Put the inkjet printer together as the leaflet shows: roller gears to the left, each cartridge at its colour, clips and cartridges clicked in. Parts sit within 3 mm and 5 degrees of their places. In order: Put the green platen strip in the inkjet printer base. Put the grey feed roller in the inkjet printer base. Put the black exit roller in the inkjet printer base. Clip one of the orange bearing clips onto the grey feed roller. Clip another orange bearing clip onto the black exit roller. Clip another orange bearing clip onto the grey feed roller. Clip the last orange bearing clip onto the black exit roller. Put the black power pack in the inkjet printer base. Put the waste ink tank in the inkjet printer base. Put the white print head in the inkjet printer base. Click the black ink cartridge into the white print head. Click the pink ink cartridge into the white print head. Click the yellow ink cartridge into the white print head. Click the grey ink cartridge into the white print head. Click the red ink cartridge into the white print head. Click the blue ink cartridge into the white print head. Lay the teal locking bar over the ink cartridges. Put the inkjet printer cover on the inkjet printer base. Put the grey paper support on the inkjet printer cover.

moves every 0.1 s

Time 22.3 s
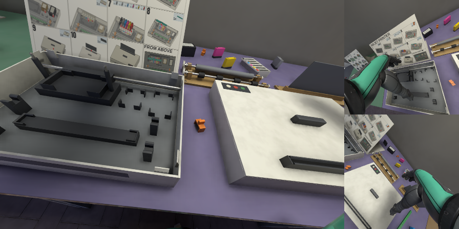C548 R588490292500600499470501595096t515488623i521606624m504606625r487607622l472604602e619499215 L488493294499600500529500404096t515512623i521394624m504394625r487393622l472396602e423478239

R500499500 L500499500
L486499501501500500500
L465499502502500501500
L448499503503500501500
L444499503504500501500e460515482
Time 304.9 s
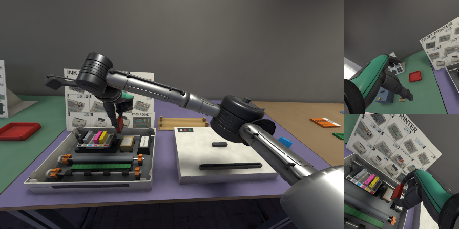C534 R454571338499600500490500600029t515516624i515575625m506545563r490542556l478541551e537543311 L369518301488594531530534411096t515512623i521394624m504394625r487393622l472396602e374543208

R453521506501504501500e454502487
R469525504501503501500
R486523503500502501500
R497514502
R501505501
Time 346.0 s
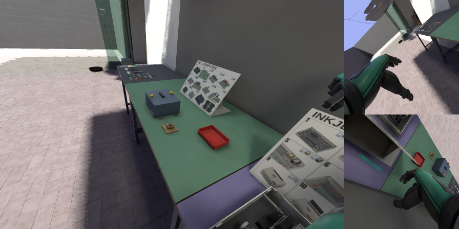C534 R644543339541583537415550482056t515513625i523583625m506584625r490540566l479539559e615506255 L369519301488594532530534411096t515512623i521394624m504394625r487393622l472396602e374544208

R511546483484500511500t500510500i500488500m500488500e506522517
R507549484484501511500t500509500i500488500m500488500e505524518
R504550486485501510500t500505500e504525516
R503551486487500509500t500508498i500495499m500496499r500500499e504526514
R502550484490500507500t500500499i500498500m500498500r499500500e505522506
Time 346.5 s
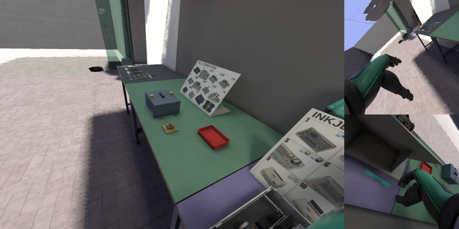C534 R647569330524596513408527472028t515526624i523568625m506569625r490540566l479539559e618518263 L369519301488594532530534411096t515512623i521394624m504394625r487393622l472396602e374544208

R502550481493500505500t500501500i500499500m500499500e506517499
R501547477496500503500t501513497i499493499m500492498r500501499l500500499e505505490
R500543473498500502500t500499501i500499500m500498500r500500501l500500501e504496486
R499534475t500502500i500498500m500498500l500500501
R499524480499500500500t501511496i500493498m500494498r500500498l500500499
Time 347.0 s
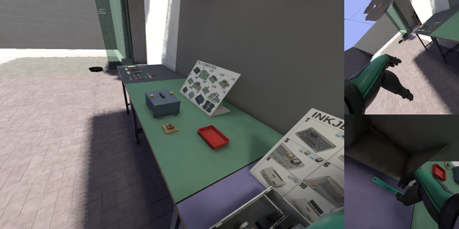C534 R647593318518598505406519470020t515530624i523565625m506565625r490540566l479539560e620520259 L369519301488594532530534411096t515512623i521394624m504394625r487393622l472396602e374544208

R499512489499500500500t500498501i501501501m500500501r500501500l501500500
R500503496
Rr500500502l500500501
Ri500502500m500502500
hold
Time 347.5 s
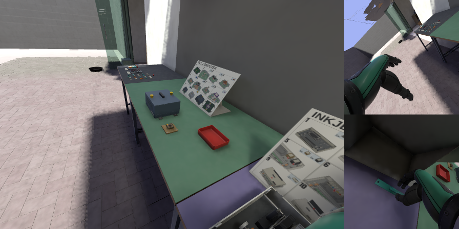C534 R647597315518598505406519470022t515529625i524565626m506565625r490540566l478539560e620519257 L369519301488594532530534411096t515512623i521394624m504394625r487393622l472396602e374544208

hold
R500510501500501501500
R501521502500501502500
R501523502
R501518501
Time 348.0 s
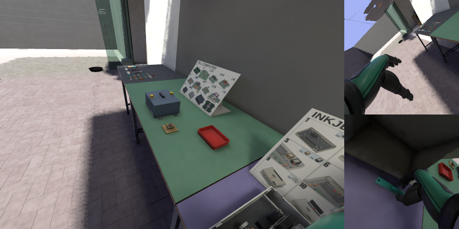C534 R647604315516599504406517471022t515528625i524566625m506565625r490540566l478539560e621524259 L369519301488594532530534411096t515512623i521394624m504394625r487393622l472396602e374544208

R500512500
R500507500
hold
R500500500
hold
Rt500506500i500495500m500495500
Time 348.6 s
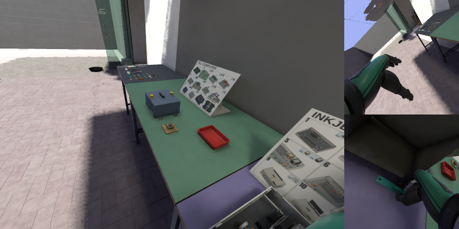C534 R648607316517599504406517471022t515528625i524565625m506565625r490540566l478539560e621526260 L369519301488594532530534411096t515512623i521394624m504394625r487393622l472396602e374544208

hold
Rt500506500i500495500
Rt500506500i500494500m500495500
Rt500505500i500494500m500495500
Rt500500499i500494500m500495500
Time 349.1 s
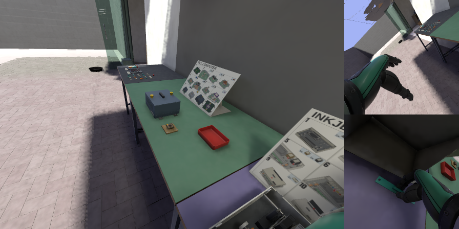C534 R648607316517599504406517471009t515535625i524557626m506560626r490540566l478539560e621525260 L369519301488594532530534411096t515512623i521394624m504394625r487393622l472396602e374544208

Ri500493499m500500499
Rt500507498i499497499m500497498r500500499
Rt501515496i499497498m500495497r500500498l501500498
Rt502521494i498495497m500493497r500500497l501500497
Ri498493497m499492497r500500497
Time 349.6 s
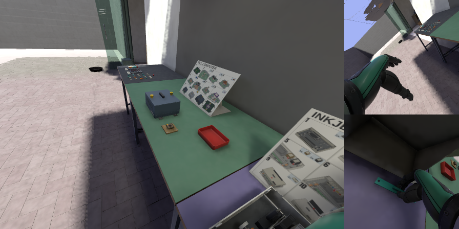C534 R648607316517598505406517471004t515538624i524556625m507557624r490540564l479539558e621525260 L369519301488594532530534411096t515512623i521394624m504394625r487393622l472396602e374544208

Ri498492497r500500497l501500497
Rt502516494r500500497
Rr500500497l501500498
Rr500500497l500500498
R500493500
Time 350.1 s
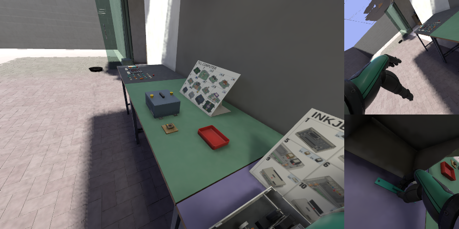C534 R648607316517599504406517471003t515538624i524555625m506557625r490540560l479539554e621525260 L369519301488594532530534411096t515512623i521394624m504394625r487393622l472396602e374544208

R500479500r500501497l500500498
R502464505501500500500
R505454515502500499500
R506450519503500498500r499501498l500501499e497495506
R504448515504501497500
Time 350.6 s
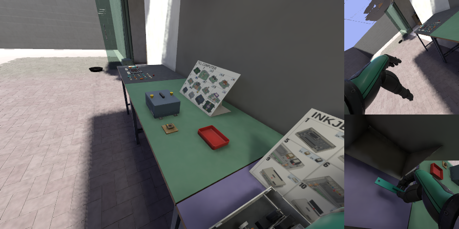C534 R649587321518598508406520471003t515538624i524556625m506557625r490541557l479540552e620522260 L369519301488594532530534411096t515512623i521394624m504394625r487393622l472396602e374544208

R500445508505501496500
R497443502506500496500r500502499l500501499
R495443498507500495500e494472482
R493444496507500494500e492471479
R491444496508500494500e492474478
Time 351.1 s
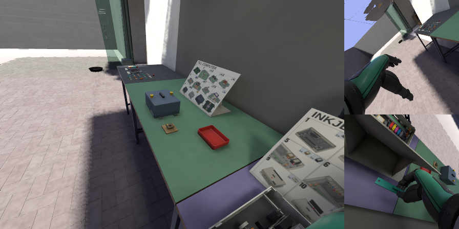C534 R647558322528594519409532475003t515538624i524556625m506557625r490543556l478541551e617509252 L369519301488594532530534411096t515512623i521394624m504394625r487393622l472396602e374544208

R489444496509500495500e492476477
R483448498509500495500e490478478
R473453502508500495500e489479481
R463461507506500495500e493488485
R457467512506500496500e497494490
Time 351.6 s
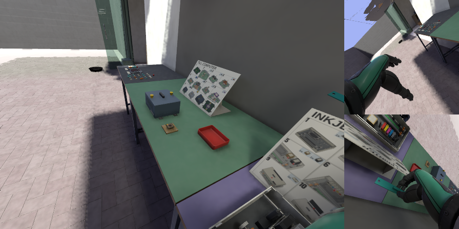C534 R636535323536588531412543479003t515538624i524556625m506557625r490543556l478541551e612498242 L369519301488594532530534411096t515512623i521394624m504394625r487393622l472396602e374544208

R453475515505500497500e497495495
R451480516504500497500e499499501
R455485515504500498500
R464490512503500499500
R478494508502500500500t503515495i498491497m500493496l500501500
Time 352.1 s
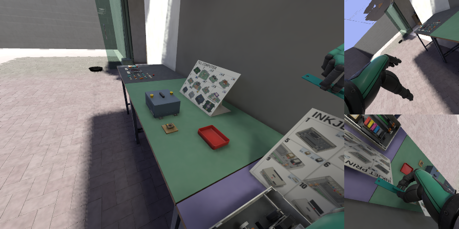C534 R612526331541584537415549483003t515538624i524556625m506557625r490543556l478541551e611496242 L369519301488594532530534411096t515512623i521394624m504394625r487393622l472396602e374544208

R490497503
hold
R501499500
hold
B497501496
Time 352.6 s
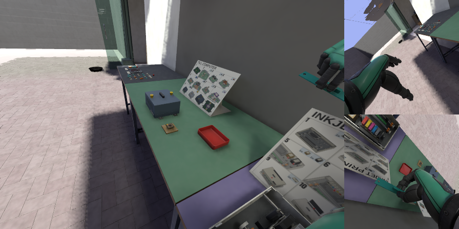C534 R611526331540584537414549483003t515537624i523555625m506556624r490543556l478542551e611495242 L369519301488594532530534411096t515512623i521394624m504394625r487393622l472396602e374544208

B489503485
B477507469
B465511453
B455514441
B450516433
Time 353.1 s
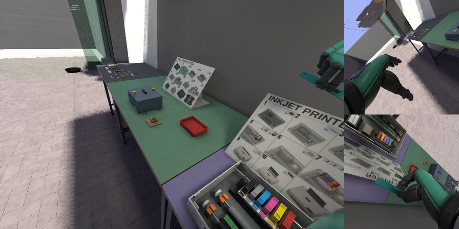C534 R611526331540584537414549483003t515537624i523555625m506556624r490543556l478542551e609495248 L369519301488594531530534411096t515512623i521394624m504394625r487393622l472396602e374544208

B448517429
B449517429
B452516435
B460513446
B470509460
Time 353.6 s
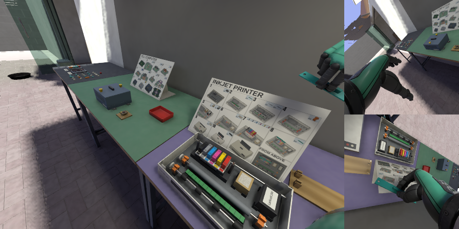C534 R611525331540584538414548483003t515537624i523555625m506556624r490543556l478542551e610496243 L369518301488594532530534411096t515512623i521394624m504394625r487393622l472396602e374544209

B482505476
hold
hold
hold
hold
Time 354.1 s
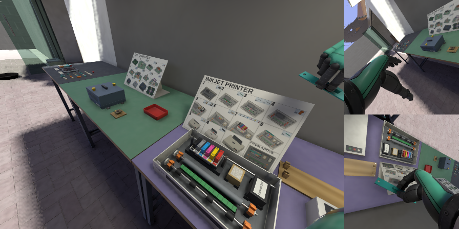C534 R611526331540584537414549483003t515537624i523555625m506556624r490543556l478542551e611495242 L369519301488594531530534411096t515512623i521394624m504394625r487393622l472396602e374544207

hold
hold
hold
hold
hold
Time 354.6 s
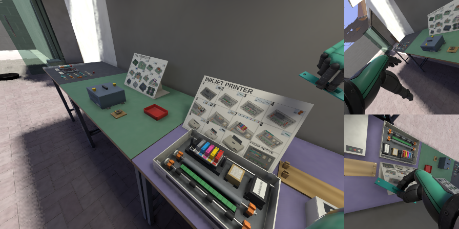C534 R611526331540584537414549483003t515537624i523555625m506556624r490543556l478542551e611495242 L369519301488594531530534411096t515512623i521394624m504394625r487393622l472396602e374544208

hold
R479498499498497502500
R457498500495495504500
R446498500494493505500e501504515
R446498501494493506500e500503517
